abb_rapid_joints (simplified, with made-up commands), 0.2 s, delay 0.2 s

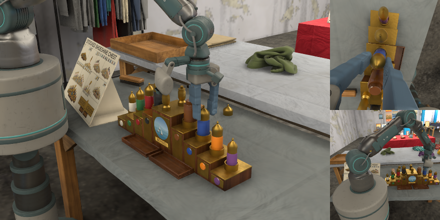R joints 47 55 80 0 45 -138, 476 -473 894, 1 0 -100, -100 -1 -1, 35. Torso joints 252. Base. Camera -51 -1373 1340, 39 84 -38, 90 -43 -3
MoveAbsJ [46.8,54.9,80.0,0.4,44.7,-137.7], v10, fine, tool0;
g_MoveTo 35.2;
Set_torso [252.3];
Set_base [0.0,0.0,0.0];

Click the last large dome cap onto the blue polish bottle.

MoveAbsJ [46.6,55.5,79.6,-0.2,44.9,-137.2], v30, fine, tool0;
g_MoveTo 0.0;
